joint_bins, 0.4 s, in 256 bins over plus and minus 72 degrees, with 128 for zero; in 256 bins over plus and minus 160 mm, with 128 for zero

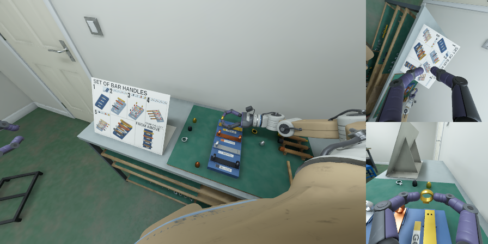R joints 16 70 -60 71 19 48 153, 424 -419 903, 68 69 -24, 71 -70 2, 24, tips 0 -21 130, 0 19 130. L joints 121 71 -108 119 -46 7 -46, 462 271 1130, 55 -51 -67, 77 0 64, 14, tips 0 16 146, 0 -15 147. Torso joints 544. Base. Head -26 49. Camera 88 -35 1411, 59 -29 -75, -44 -90 0

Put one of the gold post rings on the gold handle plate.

130 116 129 108 126 139 126 18 128 126 130 128 131 130 128 128 128 128 128 128 128 28 128 128 128 128 128 128 128 128 128 128 128 128
